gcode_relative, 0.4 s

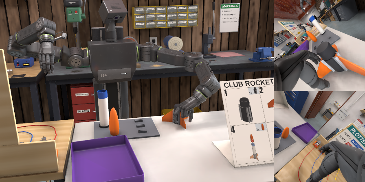R 440 -316 287, 0 0 -100, 100 0 0, 81, tips 13 -10 103, 18 89 104, 3 90 105, -11 90 102, -24 88 86. L 588 237 34, -1 -15 -99, -9 99 -15, 59, tips 12 -4 105, 20 -75 106, 5 -76 106, -8 -34 54, -18 -34 48. Base. Camera 1682 -209 533, -94 20 -29, 22 97 -3

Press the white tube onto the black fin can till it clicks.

T2 G91 G1 X0.3 Y-0.7 Z8.3 A0.0 B0.0 C0.0 S63.3
T2 M100 (little) -0.7 0.1 1.3
